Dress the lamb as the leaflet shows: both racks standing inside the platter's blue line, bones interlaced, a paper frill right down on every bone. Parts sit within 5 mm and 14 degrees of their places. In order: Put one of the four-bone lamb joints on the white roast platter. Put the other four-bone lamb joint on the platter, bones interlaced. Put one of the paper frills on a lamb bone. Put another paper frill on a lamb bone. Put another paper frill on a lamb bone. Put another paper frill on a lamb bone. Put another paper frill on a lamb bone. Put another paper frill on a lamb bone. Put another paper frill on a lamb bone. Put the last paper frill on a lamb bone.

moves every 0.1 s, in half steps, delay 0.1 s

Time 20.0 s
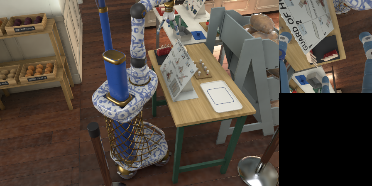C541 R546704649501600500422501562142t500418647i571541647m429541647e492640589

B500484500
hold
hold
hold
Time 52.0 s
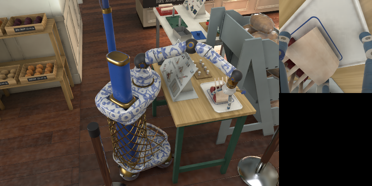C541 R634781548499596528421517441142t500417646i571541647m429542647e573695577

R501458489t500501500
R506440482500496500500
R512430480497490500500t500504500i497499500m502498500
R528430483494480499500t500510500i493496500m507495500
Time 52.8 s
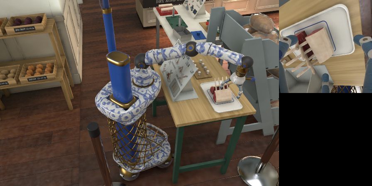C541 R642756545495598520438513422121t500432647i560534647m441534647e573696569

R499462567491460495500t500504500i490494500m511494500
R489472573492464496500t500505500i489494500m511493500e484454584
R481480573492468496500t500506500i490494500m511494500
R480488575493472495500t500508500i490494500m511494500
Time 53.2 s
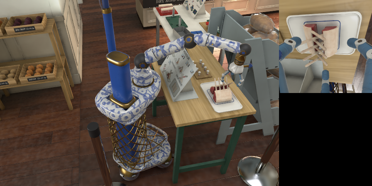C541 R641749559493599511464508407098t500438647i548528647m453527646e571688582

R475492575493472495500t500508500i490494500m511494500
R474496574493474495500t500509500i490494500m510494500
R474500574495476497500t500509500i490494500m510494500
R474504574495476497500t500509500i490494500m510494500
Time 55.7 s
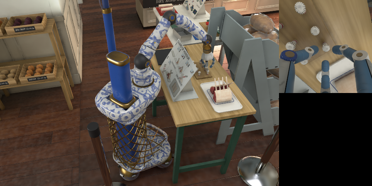C541 R622773628517598503565492424033t500475647i522512647m479512646e542668624

R507542499t500508500i493496500m507496500
R507536499i494497500m505497500e513522513
R503520500t500504499i495497498m505497498e506514511
R500506500t500502500i498499500m502499500e500504503
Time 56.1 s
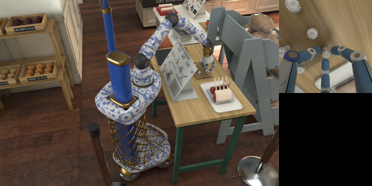C541 R623782628517599503565492424022t500481647i517510647m483510647e546673626

Rt500505500i496498500m504498500
Rt500504501i497498501m503499501
Rt500501500i500499500m501500500
Rt500502498i496497497m504497497
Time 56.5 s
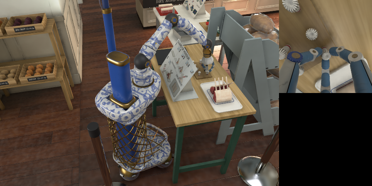C541 R623782628517598504565492424017t500484647i515509647m485509647e546673626

Rt500503497i494497496m505496496
Rt500505498i493496497m506496497
R500496500i494497498
R500474500
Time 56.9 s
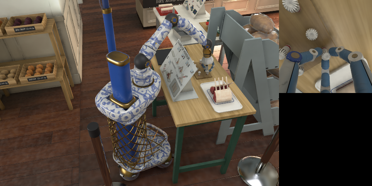C541 R623782628517598504565492424016t500484646i514508646m486508646e546673626

R500452500t500505498
R499446493506500501500
R501450482512500503500
R503446459518502504500
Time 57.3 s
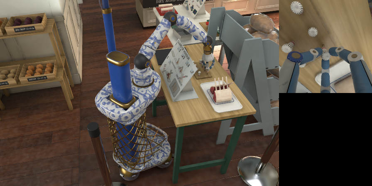C541 R623774628517598505565493424016t500484647i514508647m486508646e544669624

R503440439519500505500
R503440423519500505500
R506446414519500505500
R506450411517500505500
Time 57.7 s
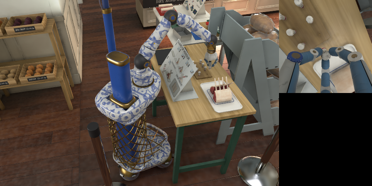C541 R623762616514597518564505424015t500484646i514508647m486508646e544661611

R508454410515500503500
R506458408515500503500
R507460405515500503500
R507464405515500503500
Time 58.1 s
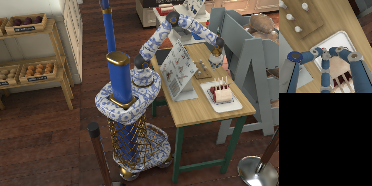C541 R624752596512595530564516425015t500484646i514508647m486508646e546659597

R507468405515500503500
R507470403515500503500
R507474403515500503500
R507480400518500504500
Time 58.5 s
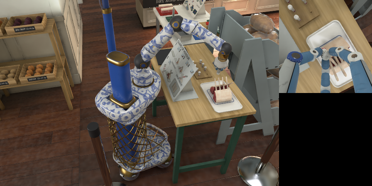C541 R626744576510591541564526427015t500484646i514508647m486508646e551662585

R507486400521500504500
R507498403522500503500
R505512412524500504500
R501524440522500503500
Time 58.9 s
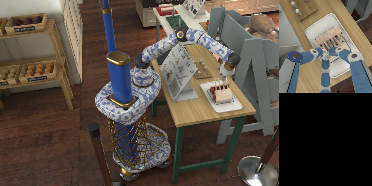C541 R627741555507584553563538432015t500484646i514508647m486508646e558671568

R502532470520500502500
R500522490
hold
hold
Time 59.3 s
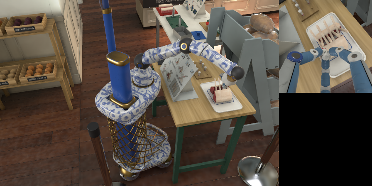C541 R627745546505577564562548438015t500484646i514508647m486508646e562682556

hold
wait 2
R501500502
hold
R501500502
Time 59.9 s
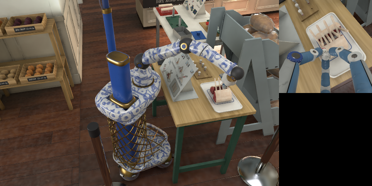C541 R627746546505577564562547437015t500484646i514508647m486508646e562682557

hold
hold
R498508504506504498500
R495516509509506495500
R496520514508504494500
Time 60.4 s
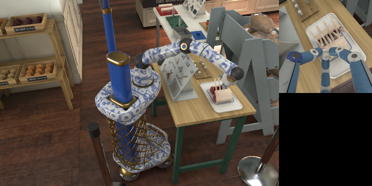C541 R627746547507576565561548438015t500484646i514508647m486508646e562681556

R496524518506502495500
R495526519
R495524519
R497518515
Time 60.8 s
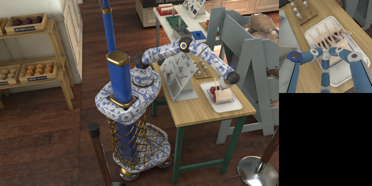C541 R626751550510572569562549439015t500484646i514508647m486508646e561680557

R497514512i493497497m505497498
hold
hold
hold
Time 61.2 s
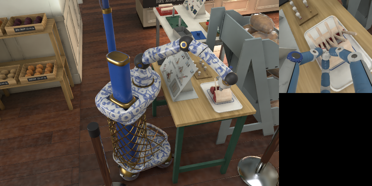C541 R626755553510572568562549439015t500485646i514509646m486508646e562680559

R500500500t500502499i497498498m503498499
R501502502t500499500i500499500m501500500
Ri501500500m499500500
Rt500498500i501501500m498501500
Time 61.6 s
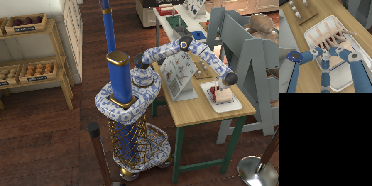C541 R626755553510572568562549439017t500483647i515509647m486508647e562680559

Rt500498500i502502500
Rt500497500i503502500m497502500
Rt500497500
R499496498
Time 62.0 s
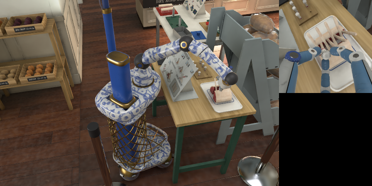C541 R626755553510572568562549439022t500481647i517510647m483510647e562680559

R497484487
R494468479497502500500t500498500i502501500m498501500
R487450500484500500500t500496500i504502500m496502500
R482442535473498498500
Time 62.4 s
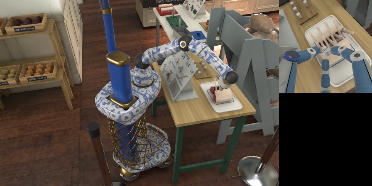C541 R625750550511574567561548437027t500478647i519511647m481511647e561678558

R481458573470498498500e459422591
R483480595473500498500i501500500
R488498604477500500500
R489508606482498499500
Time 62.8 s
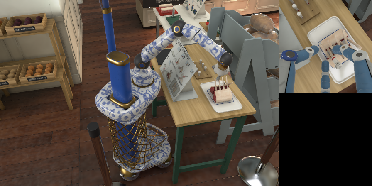C541 R622743566512585550562533429033t500475647i522513647m478512647e552663575

R491514604483498498500
R492518603484500500500
R492520603484500500500
R494524602484500500500
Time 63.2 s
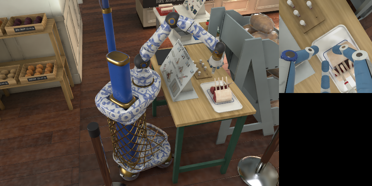C541 R620747589513591540563523426033t500475647i522512647m478512647e544656589

R495528603483500498500
R495532601483500498500
R494534599484498500500
R496536598486498498500
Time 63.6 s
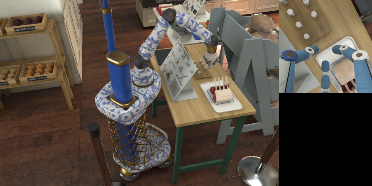C541 R619754611514595528563513424033t500475647i522512647m478512647e540655601

R500542597483500498500
R500546594482500496500
R500552587481500495500
R501556573479500496500
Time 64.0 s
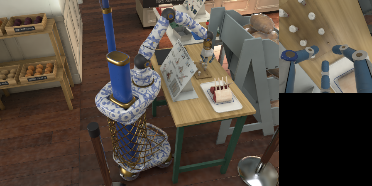C541 R619763631515598516564503423033t500475647i522512647m478512647e539660615

R502550552482500496500
R504538530485500497500
R501520512
hold
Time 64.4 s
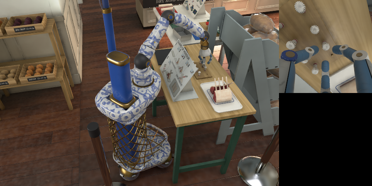C541 R619773641517599503564492424033t500475647i522512647m478512647e540669628

hold
hold
R503518500
R507536499t500503500i497498500m503499500
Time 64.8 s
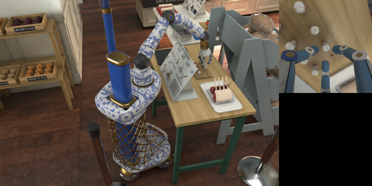C541 R619774641517598503564491424033t500475647i522512647m478512647e540669629

R510540500t500509500i492496500m508496500
R507534499t500505500i496498500m504498500
R503520500t500505498i494496497m506496497
Rt500502500i498499500m502499500
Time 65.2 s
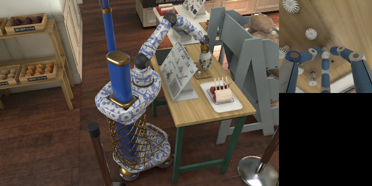C541 R621782641517599503564492424022t500482647i517510647m483510647e544674630

Rt500505500i496498500m504498500
Rt500503501i498499501m498501501
Rt500501500i499500500m500499500
Rt500503498i496497497m504497497
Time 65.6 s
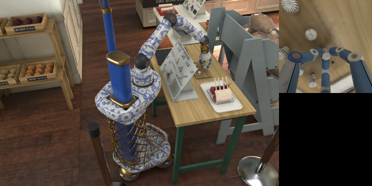C541 R621782641517598503564492424018t500484647i515509647m484509647e544674630

Rm505497498
Rt500504498i496497498
R500496500
R500474500
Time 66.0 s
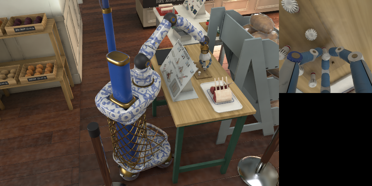C541 R621782641517598503564492424016t500484646i514508646m485509646e544674630

R500452497
R500446487506498501500
R500450472512498503500
R505446445519500505500
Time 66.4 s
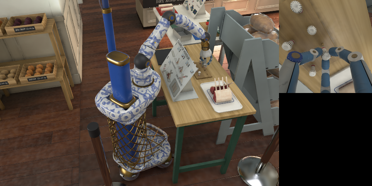C541 R621773639517598506565494424016t500484646i514508646m485509646e542670627

R509442424522502505500e505462429
R512444409519500505500i495496498m504498499
R513448403517500505500t500504498m505497498
R515454399515500503500
